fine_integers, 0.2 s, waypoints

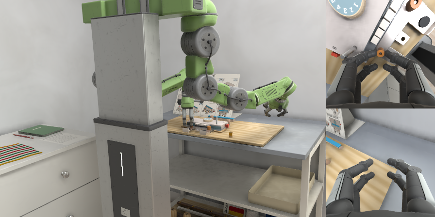R 664 -307 99, 66 39 -64, 50 -86 0, 31, tips 18 -24 146, 18 23 147, -18 23 146, -18 -23 146. L 434 80 47, 0 0 -100, -86 -51 0, 15, tips 18 15 145, 18 -16 145, -18 -14 145, -18 14 145. Base. Camera -973 -782 485, 79 58 -21, 58 -81 -5
66397,-30667,9878,-25671,-6910,-12041,3084,1820,-2370,14639,1842,2314,14661,-1842,2346,14642,-1842,-2349,14649,43389,7972,4732,27293,-15558,-9,1539,1815,1503,14541,1842,-1635,14519,-1842,-1387,14463,-1842,1379,14463,0,0,0

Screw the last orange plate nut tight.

66387,-30673,9886,-25672,-6907,-12036,3096,1819,-2377,14637,1842,2323,14656,-1842,2355,14636,-1842,-2316,14643,43214,7762,4792,28286,-13674,-27,2198,1864,1916,14685,1842,-1861,14695,-1842,-1880,14642,-1842,1920,14691,11,0,-3
